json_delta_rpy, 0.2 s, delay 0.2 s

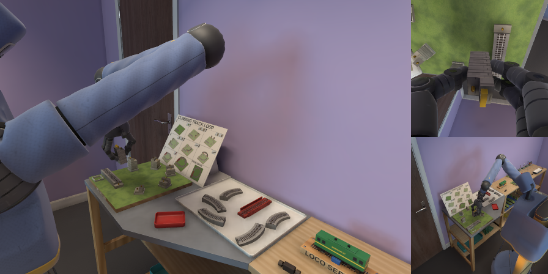R 498 218 160, 15 25 -96, -99 7 -14, 27, tips 0 -26 175, 15 24 178, -15 25 177. Camera 98 -824 566, 63 72 -29, 76 -66 2

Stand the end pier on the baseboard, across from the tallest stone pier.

{"arm": {"position": {"x": -24.8, "y": 31.8, "z": -18.4}, "rotation": {"roll": 1.0, "pitch": 2.4, "yaw": 0.5}, "grip": 0.08}}
